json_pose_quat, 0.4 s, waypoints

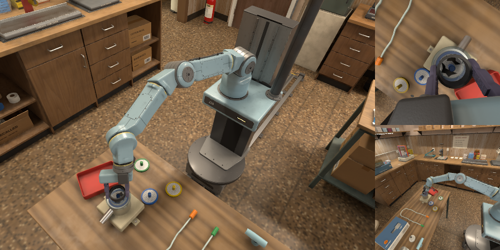R 834 21 926, 35 36 -86, 72 -69 0, 53. Base. Camera 1064 380 1706, -58 -37 -72, -61 79 9
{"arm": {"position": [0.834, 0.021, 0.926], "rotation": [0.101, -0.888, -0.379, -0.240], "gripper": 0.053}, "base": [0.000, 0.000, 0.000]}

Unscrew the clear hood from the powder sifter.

{"arm": {"position": [0.830, 0.015, 0.925], "rotation": [0.132, -0.819, -0.511, -0.223], "gripper": 0.043}}
